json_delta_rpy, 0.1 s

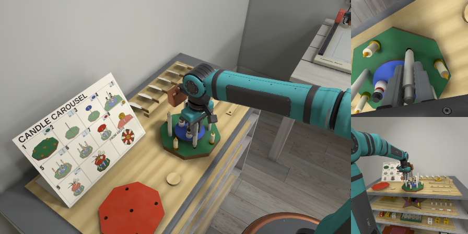R 569 -92 126, 0 0 -100, 34 94 0, 15. Base. Camera 323 521 834, 34 -63 -70, -88 -48 0

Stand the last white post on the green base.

{"arm": {"position": {"x": 0.1, "y": 0.0, "z": -0.9}, "grip": 0.00}}
